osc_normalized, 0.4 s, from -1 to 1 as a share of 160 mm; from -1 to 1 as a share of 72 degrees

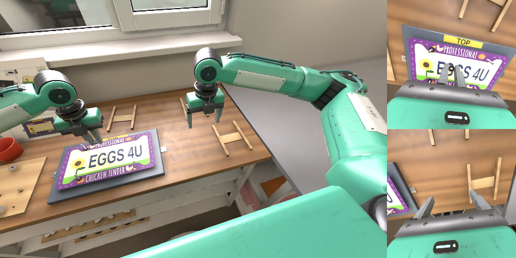R 500 -167 117, 0 -1 -100, 0 -100 1, 92. L 540 211 91, 0 0 -100, 1 -100 0, 15. Base. Head -16 48. Camera 131 -22 520, 64 -19 -75, -28 -96 0

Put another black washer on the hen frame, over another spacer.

[0.000, -0.003, 0.000, 0.000, 0.000, 0.000, -0.67, 0.113, -0.553, -0.012, 0.000, 0.000, 0.000, 0.84, 0.000, 0.000, 0.000, 0.000, 0.000]
